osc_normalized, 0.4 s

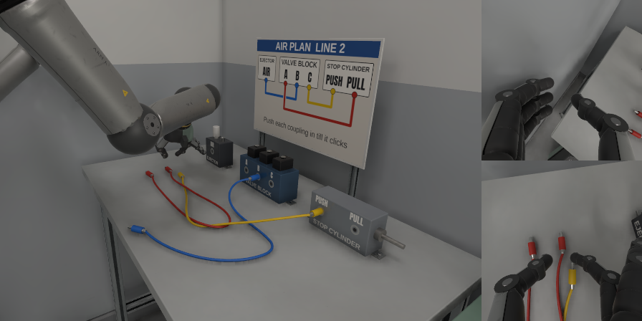R 596 -54 81, 24 52 -82, 90 -44 -2, 24, tips 0 -22 145, 23 98 133, 0 20 147, -23 102 129. L 578 276 213, 63 11 -77, 16 -99 -1, 24, tips 0 22 145, 23 -20 147, 0 -20 147, -23 -20 147. Base. Camera -153 -786 431, 80 50 -34, 53 -85 2

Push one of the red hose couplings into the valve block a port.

[0.015, 0.044, -0.062, 0.000, 0.002, -0.011, 0.61, 0.000, 0.000, 0.000, 0.000, 0.002, -0.002, 0.000, 0.000, 0.000, 0.000, 0.000, 0.000, -0.002, -0.001, 0.001, 0.000, 0.000, 0.000, 0.60, 0.000, 0.000, 0.000, 0.000, 0.000, 0.000, 0.000, 0.000, 0.000, 0.000, 0.000, 0.000, 0.000, 0.000, 0.000]
